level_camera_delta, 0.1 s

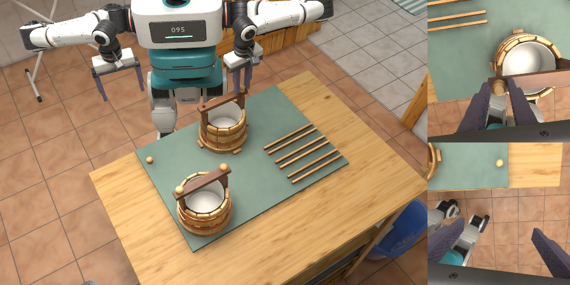R -343 1018 958, 0 100 0, -94 0 -34, 122. L 78 1038 992, 0 100 0, -86 0 -51, 32. Base. Camera 1282, -2 81 58, 100 2 0

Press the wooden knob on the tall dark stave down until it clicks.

R500500500500500500500 L500488500500500500500
